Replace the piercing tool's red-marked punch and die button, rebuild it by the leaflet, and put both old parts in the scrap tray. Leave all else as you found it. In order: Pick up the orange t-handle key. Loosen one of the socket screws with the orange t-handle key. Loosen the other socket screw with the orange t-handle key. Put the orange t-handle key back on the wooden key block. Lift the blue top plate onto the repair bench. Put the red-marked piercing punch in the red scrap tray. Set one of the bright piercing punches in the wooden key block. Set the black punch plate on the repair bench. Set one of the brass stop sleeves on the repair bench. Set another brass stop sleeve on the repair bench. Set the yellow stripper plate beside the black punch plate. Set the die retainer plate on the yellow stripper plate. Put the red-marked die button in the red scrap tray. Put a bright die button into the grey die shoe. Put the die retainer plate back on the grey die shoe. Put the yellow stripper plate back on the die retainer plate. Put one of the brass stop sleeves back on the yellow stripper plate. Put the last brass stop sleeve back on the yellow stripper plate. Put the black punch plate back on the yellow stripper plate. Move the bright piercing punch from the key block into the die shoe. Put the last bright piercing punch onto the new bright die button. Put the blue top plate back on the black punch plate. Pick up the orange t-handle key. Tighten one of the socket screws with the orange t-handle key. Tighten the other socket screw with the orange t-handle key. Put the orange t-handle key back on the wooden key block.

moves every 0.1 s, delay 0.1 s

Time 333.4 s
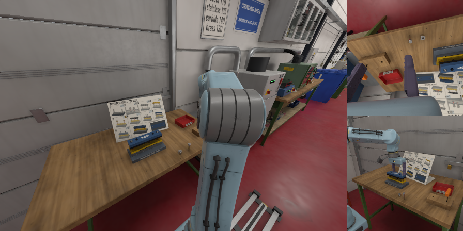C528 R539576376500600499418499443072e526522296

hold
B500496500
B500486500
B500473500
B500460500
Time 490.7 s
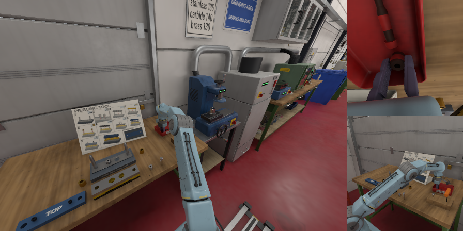C528 R479640438500600500565500424024e510572364

hold
R500501500500500499512
hold
R500501500500500500500
hold
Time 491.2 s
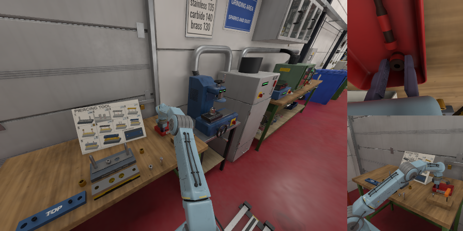C528 R479640439500600500565500424027e509572365

hold
hold
R500492499
R501482498
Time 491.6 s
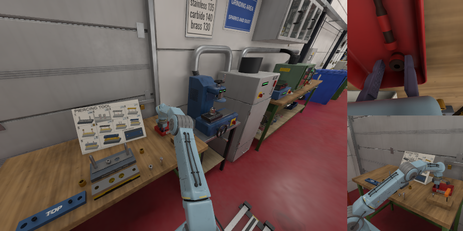C528 R479640439500600500565500424036e510572364

R500470495
R499464491
R497472476500501500500e508470481
R496485462500502500500
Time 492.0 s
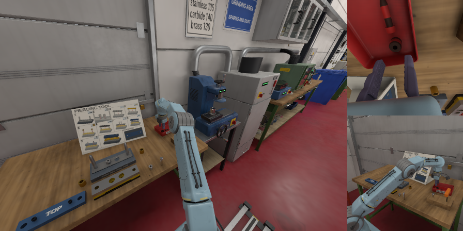C528 R479627435500600500565500424036e510567361

R495495454500502500500
R494501449500502500500
R494505448499502500500
R494506448499502500500
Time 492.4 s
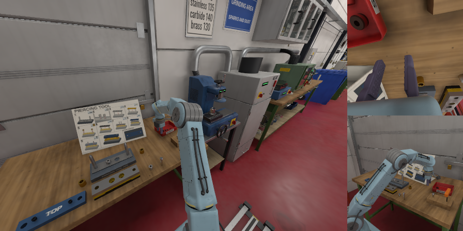C528 R477625414500600501563500422036e514550348

R493507448
R494506448500502500500
R494507447
R494507447500502501500
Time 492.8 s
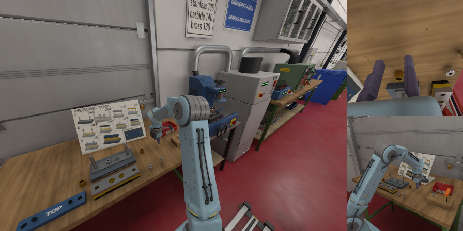C528 R475628391500600500560500420036e515538334

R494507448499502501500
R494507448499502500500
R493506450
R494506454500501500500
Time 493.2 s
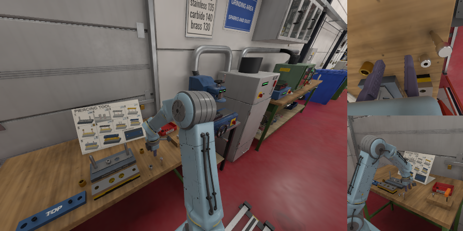C528 R473631368500600500558500419036e515530321

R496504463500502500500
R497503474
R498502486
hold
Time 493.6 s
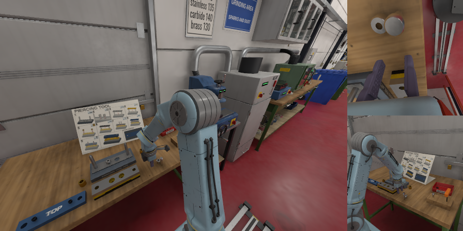C528 R471633354500600501557500418036e514527311

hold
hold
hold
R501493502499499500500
